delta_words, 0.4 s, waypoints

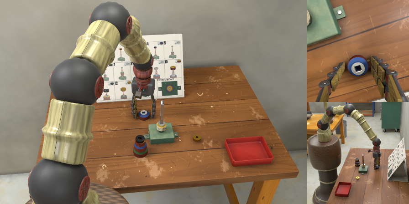R -34 959 1076, 1 100 0, -99 1 16, 66. Camera 1783, 1 64 77, 100 -1 0

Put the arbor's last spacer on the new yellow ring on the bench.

R right 7 up 141 near 11 close 22
